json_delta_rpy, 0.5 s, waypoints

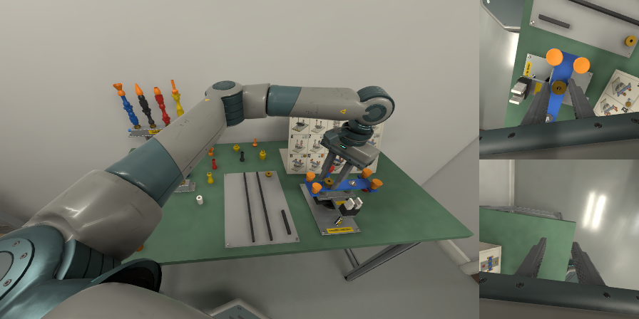R 759 -533 232, 0 0 -100, -86 -51 0, 52. L 582 -73 158, 0 0 -100, 56 83 0, 37. Base. Head 26 42. Camera 132 34 578, 67 33 -67, 44 -90 0

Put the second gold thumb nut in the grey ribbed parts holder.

{"right": {"position": {"x": 0.0, "y": -0.1, "z": -0.1}}, "left": {"position": {"x": 0.6, "y": -0.1, "z": -0.2}, "rotation": {"roll": -0.1, "pitch": -0.6, "yaw": -24.4}, "grip": 0.19}}
